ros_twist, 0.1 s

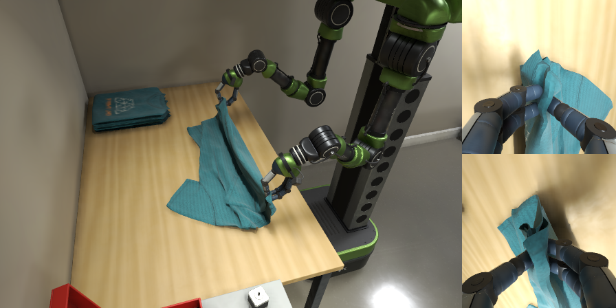R 540 -243 954, 37 3 -93, -89 29 -35, 2, tips 0 -10 144, 12 9 148, -12 10 146. L 540 342 952, 37 3 -93, 92 -15 36, 0, tips 0 12 145, 12 -5 147, -12 -5 146. Base. Camera 874 994 1716, -22 -74 -64, -96 28 1

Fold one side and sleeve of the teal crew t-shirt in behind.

right_twist: {linear: {x: 0.065, y: 0.001, z: 0.088}, angular: {x: -0.03, y: -0.12, z: 0.00}}
right_gripper: {position: 0.000}
right_thumb: {thumb_x: 0.000, thumb_y: 0.000, thumb_z: 0.000}
right_index: {index_x: 0.000, index_y: 0.000, index_z: 0.000}
right_middle: {middle_x: 0.000, middle_y: 0.000, middle_z: 0.000}
left_twist: {linear: {x: 0.066, y: -0.001, z: 0.090}, angular: {x: 0.04, y: -0.08, z: 0.00}}
left_gripper: {position: 0.000}
left_thumb: {thumb_x: 0.000, thumb_y: 0.000, thumb_z: 0.000}
left_index: {index_x: 0.000, index_y: 0.000, index_z: 0.000}
left_middle: {middle_x: 0.000, middle_y: 0.000, middle_z: 0.000}
cmd_vel: {linear: {x: 0.000, y: 0.000}, angular: {z: 0.00}}
